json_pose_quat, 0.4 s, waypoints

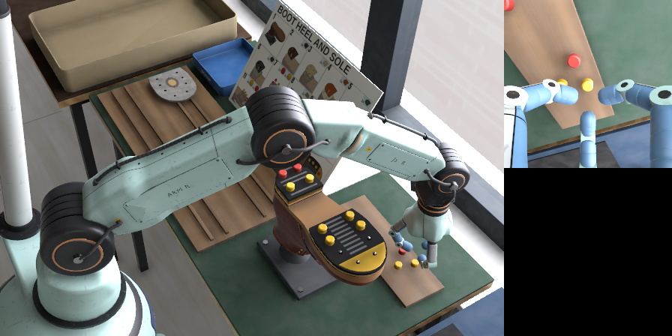R 589 -205 849, 0 0 -100, 60 -80 0, 26, tips 0 -21 133, 18 10 132, -18 10 132. Base. Camera -129 -738 1947, 35 60 -72, 86 -50 1
{"arm": {"position": [0.589, -0.205, 0.849], "rotation": [0.001, 0.949, 0.315, 0.000], "gripper": 0.026, "thumb": [0.000, -0.021, 0.133], "index": [0.018, 0.010, 0.132], "middle": [-0.018, 0.010, 0.132]}, "base": [0.000, 0.000, 0.000]}

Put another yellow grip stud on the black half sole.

{"arm": {"position": [0.589, -0.205, 0.806], "rotation": [0.000, 0.958, 0.286, 0.005], "gripper": 0.025, "thumb": [0.000, -0.020, 0.133], "middle": [-0.017, 0.010, 0.132]}}
